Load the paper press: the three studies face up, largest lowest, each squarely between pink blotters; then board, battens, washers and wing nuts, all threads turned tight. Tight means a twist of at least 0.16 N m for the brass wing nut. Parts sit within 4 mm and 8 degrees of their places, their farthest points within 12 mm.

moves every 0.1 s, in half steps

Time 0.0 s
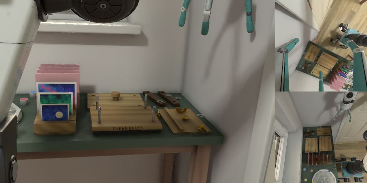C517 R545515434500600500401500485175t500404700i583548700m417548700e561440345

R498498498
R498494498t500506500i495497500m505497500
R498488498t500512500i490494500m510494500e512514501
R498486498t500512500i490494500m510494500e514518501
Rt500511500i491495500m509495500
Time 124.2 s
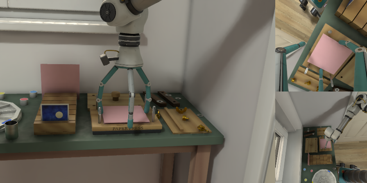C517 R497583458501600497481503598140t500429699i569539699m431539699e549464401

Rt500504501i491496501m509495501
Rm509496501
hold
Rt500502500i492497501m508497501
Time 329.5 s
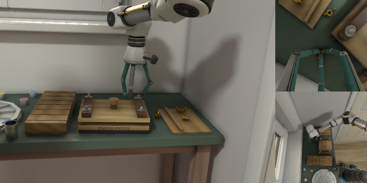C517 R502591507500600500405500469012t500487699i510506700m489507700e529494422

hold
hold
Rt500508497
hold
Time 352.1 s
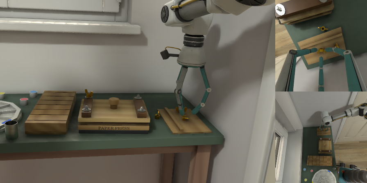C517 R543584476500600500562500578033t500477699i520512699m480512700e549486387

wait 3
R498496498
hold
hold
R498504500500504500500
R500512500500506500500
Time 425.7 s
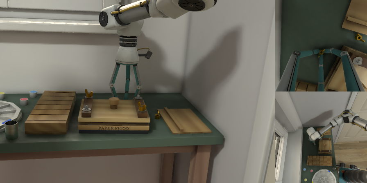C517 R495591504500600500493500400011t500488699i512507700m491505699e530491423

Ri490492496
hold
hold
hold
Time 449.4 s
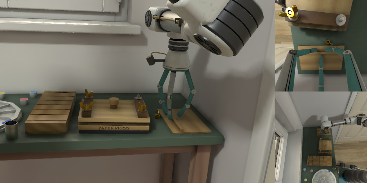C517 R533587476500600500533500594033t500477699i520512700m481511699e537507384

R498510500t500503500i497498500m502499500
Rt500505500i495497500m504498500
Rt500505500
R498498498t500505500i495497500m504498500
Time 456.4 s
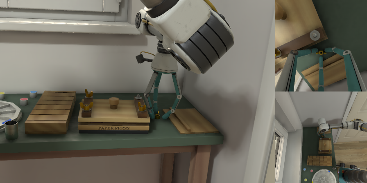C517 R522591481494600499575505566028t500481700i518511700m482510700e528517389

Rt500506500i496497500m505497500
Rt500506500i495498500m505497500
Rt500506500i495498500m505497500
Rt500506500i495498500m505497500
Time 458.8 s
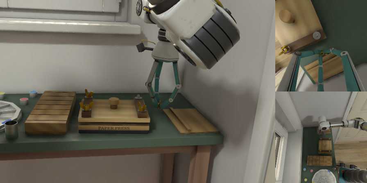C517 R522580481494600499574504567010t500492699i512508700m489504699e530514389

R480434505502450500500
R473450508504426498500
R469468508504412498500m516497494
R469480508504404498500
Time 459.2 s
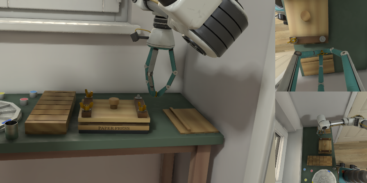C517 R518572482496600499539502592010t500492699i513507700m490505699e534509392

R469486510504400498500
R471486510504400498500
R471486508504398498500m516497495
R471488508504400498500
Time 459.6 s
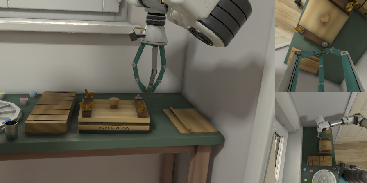C517 R513570484497600499480500598010t500492699i513507700m490506699e536505395

R471490508504400496500
R469490510504402496500t500507498i482492493
R469490510502406496500
R473492508502424498500
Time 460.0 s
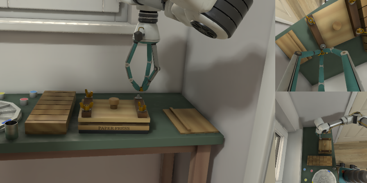C517 R508569486499600500430500571010t500492699i514507700m490507699e537502398

R479494507502444498500
R486496503502468500500t500506498i481493493
R492496499500486500500
hold
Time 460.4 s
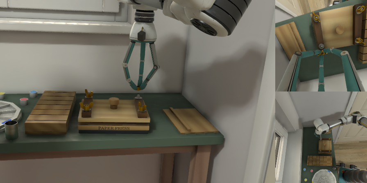C517 R506569487500600500417499556010t500492699i513507700m490507699e537501400

hold
R498498498
hold
Rt501505498i480493492
hold
R499498492
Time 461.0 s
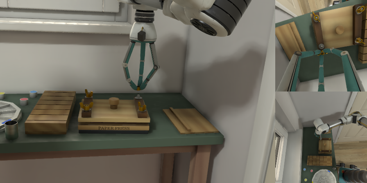C517 R506569487499600500417500557010t500492699i513508700m490507699e537501400

R497500486
R498504478
R498508476
R497510482
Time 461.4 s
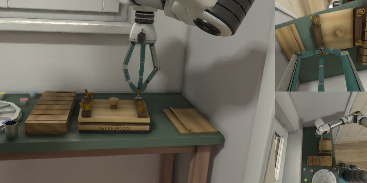C517 R506570484499600500418499557010t500492699i513508700m490507699e538500397

R499512490
R498510496
R498510498
R498508498
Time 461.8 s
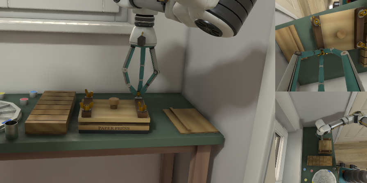C517 R507572483499600500418500557010t500492699i513508700m490507699e538501396

R498508498
R498508498500506498500
R498506496500518500500
R496506496500548500500
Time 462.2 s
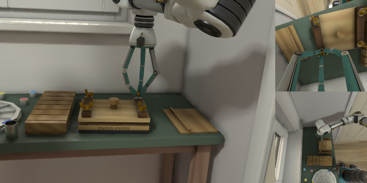C517 R506572483500600501420500559010t500493698i513508699m490507699e538501396

R496506494500582500500
R496502496500610500500
R494500496500626500500
R494500496500634500500i479496493m515494494
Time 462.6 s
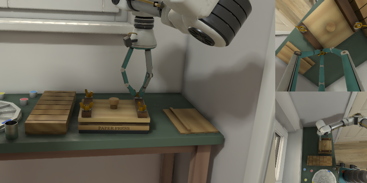C517 R506573482500600500463500593011t500491699i514505699m491508699e535506395

R494498498500628500500
R494500498500592500500t501506498i479497493m514493494
hold
hold
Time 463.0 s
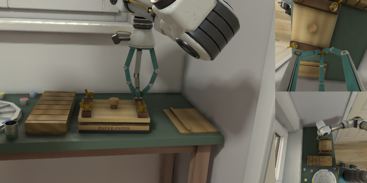C517 R506573482500600500521500598011t500491699i513506699m491508699e531512394

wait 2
Rt501505499i485497496m511495496
R498498500t500502500i495499499m504498499
Rt500499500i501500500m499500500
Rt500499500i501501500m499501500
Rt500498500i501502500m498501500
Rt500498500i502502500m498502500
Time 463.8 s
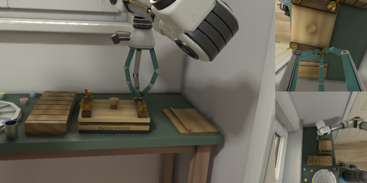C517 R506573482500600500522500597015t500489699i515506699m489508699e531512394

Rt500492500i505504500m495503500
Rt500487500i511509500m490505500
Rt500486500i514512500m489505500
Ri508507500
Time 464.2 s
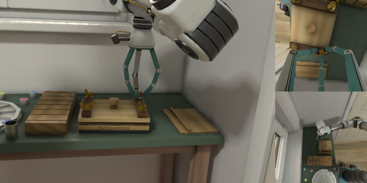C517 R506574482500600500522500597038t500476699i525514699m480513699e531512394

Rt500496500i501501500m496501500
Ri496497500
hold
R498496500
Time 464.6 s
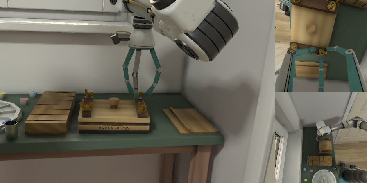C517 R506573482500600500522500597044t500472699i525514699m476514699e531512394

R498494500
R496492502
R496492504498500500500
R495496510492500503500
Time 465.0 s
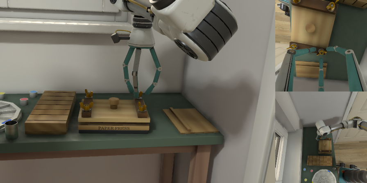C517 R506573482500600500522500597043t500472699i525514699m476514699e531512395

R495500516482500505500e488490549
R496502524475500506500e487478571
R496502528471500506500e488470579
R488500525480500505500e489472565
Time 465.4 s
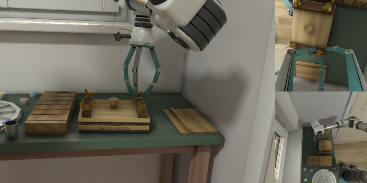C517 R505574486497599485522515596043t500472699i525514699m476514699e528509405

R482498523e492478548
R484496529e495478538
R491496537e495474540
R509496541e495476538
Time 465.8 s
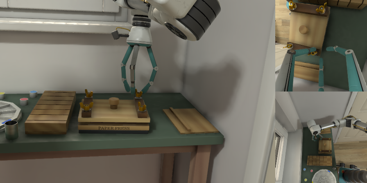C517 R503574490496598482522518596043t500472699i525514699m476514699e527505413

R525498536e496480528
R541498517
R546498497
R542496475
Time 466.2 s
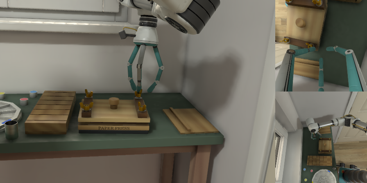C517 R509574494496598483522518596045t500470700i525514699m476514699e527502416

R529496458t500503499
R508498448
R486498449
R463498463t500496501
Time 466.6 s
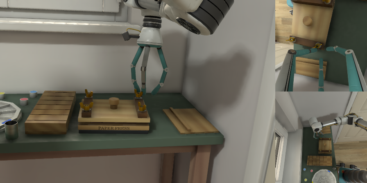C517 R511574487496598483522517596040t500477698i525514699m476514699e532502410

R451498480t500494502
R448498504t500493502
R454498525
R473498538
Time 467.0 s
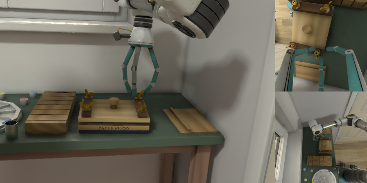C517 R503574488496598483522518596046t500468700i525514699m476514699e530504410

R491498539
R502496528
Rt500504499
Rt500505499
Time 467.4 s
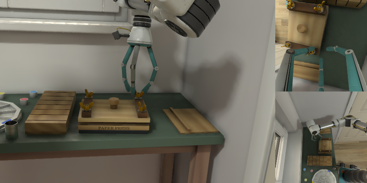C517 R503574492496598483522518596047t500467700i525514699m476514699e527504415

Rt500506499
Rt500507499
hold
Rt500507498
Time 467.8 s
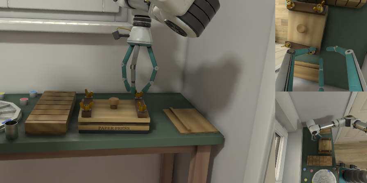C517 R503574492496598483522518596045t500470700i525514699m476514699e527504415

hold
hold
Rt500504499
R504496502
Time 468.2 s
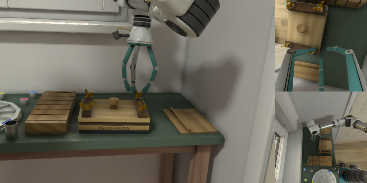C517 R503574492496598483522518596043t500473699i525514699m476514699e527504415

R511496511t500503500
R521496514
R535498511
R543498493
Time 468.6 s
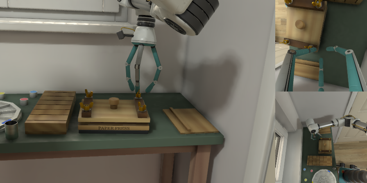C517 R507574494496598483522518596042t500474699i525514699m476514699e527503416

R540498471t500501500
R525498454
R500498446t500498500
R475498452t500496500
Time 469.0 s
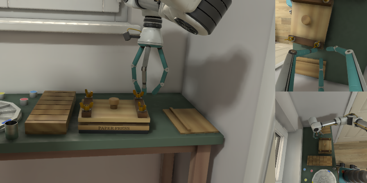C517 R511574488496599483522517596039t500478698i525514699m476514699e531502410

R452498470t500494501
R446498494t500492502
R448498522t500493502
R465498542t500495501
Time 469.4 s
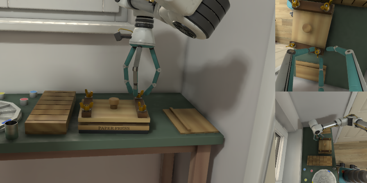C517 R505574487496598483522518596045t500470700i525514699m476514699e530504410

R488498549t500498500
R515498543t500501499
R538498527t500504499
R548496506t500507499
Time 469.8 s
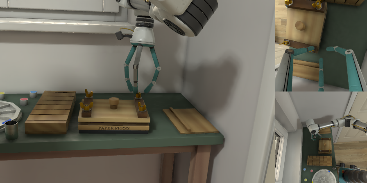C517 R506574494495598483522518596048t500465700i525514699m476514699e526504416

R548496477t500509499
R533498456
R510498445t500504499
R482500451t500499500
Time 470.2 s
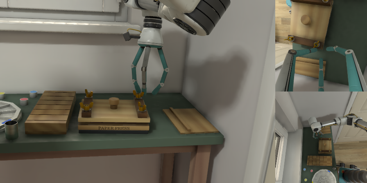C517 R511574488496598483523517596040t500478698i525514699m476514699e531502411

R456498467t500496501e507504484
R447498490t500494501e494508506
R447498516t500493501e478510528
R459498537t500495501
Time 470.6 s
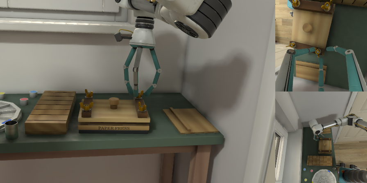C517 R504574487496598483522518596045t500470699i525514699m476514699e531503410

R484496551
R503496546
R506496531
Rt500505499
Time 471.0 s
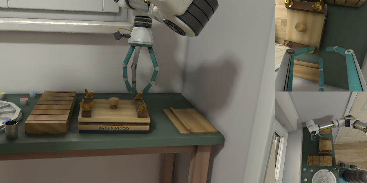C517 R504574494496598482522518596047t500466700i525514699m476514699e526504416

Rt500506499
Rt500507499
Rt500507499
Rt500506499
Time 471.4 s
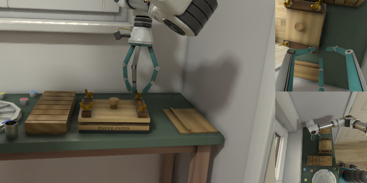C517 R504574494496598483522518596044t500472700i525514699m476514699e526504417

hold
R510498499
R530498500
R543498491
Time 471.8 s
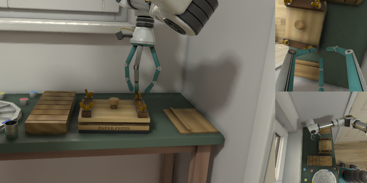C517 R507574495496598483522518596042t500475699i525514699m476514699e527503416

R546498475t500499500
R531498458
R508498446t500497500
R484498451t500496501
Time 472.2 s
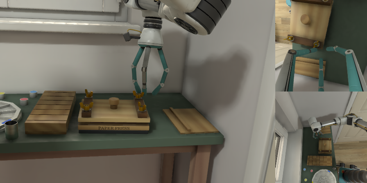C517 R511574489496598483522517596040t500477698i525514699m476514699e531502411

R464498467t500494501
R463498483t500493502
R470498494t500494501
R484492497t500495501
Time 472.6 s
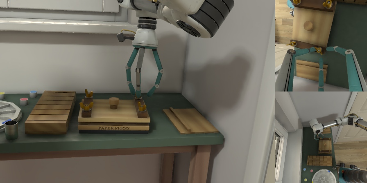C517 R507575486496598483522517596044t500472700i525514699m476514699e532503408

R492478497
R494470494506478500500t500504500i496498500m504498500
R493466487516440499500
R489472479524404500500t500506499m504498500
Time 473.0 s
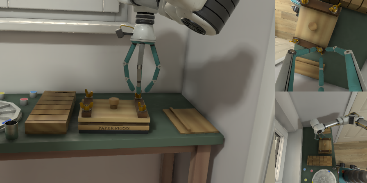C517 R506571485499599488502512599037t500474700i522512699m479512699e534501407

R492478473528386502500t500505499i496498500m503498500
R492486475524380506500t500507498i492496498m508495498
R495492486514378505500t500501500i499500500m501499500
R496496494506376502500t500503500i495497499m505497499
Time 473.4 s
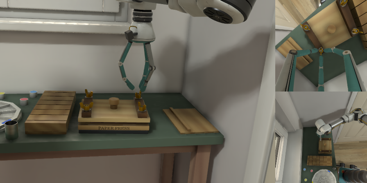C517 R505569482500600500436500577027t500479699i517510698m484509699e541495398

R498496500500376500500t500510498i488493496m512493496
R498496500500376500500t500501500i499499500m501500500
R498496498500376500500t500496501i505503502m494503502
R498496498500376500500t500493502m490506503
